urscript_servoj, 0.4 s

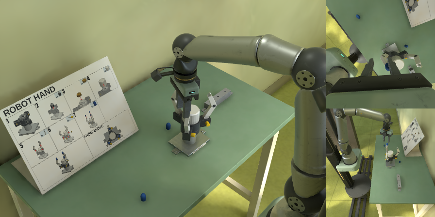R joints -1 6 4 104 1 71 -60, 462 37 234, -1 2 -100, 90 -43 -2, 40. Torso joints 417. Base. Camera -166 775 1073, 53 -54 -65, -72 -70 0
servoj([-0.0162, 0.0975, 0.0684, 1.8144, 0.0112, 1.2398, -1.0493])
rq_move(161)
set_torso([0.417])
set_base([0.000, 0.000, 0.0000])

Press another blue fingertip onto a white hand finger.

servoj([-0.1437, 0.1646, 0.1740, 1.9330, -0.0235, 1.0518, -0.9995])
set_base([0.000, 0.000, 0.0002])
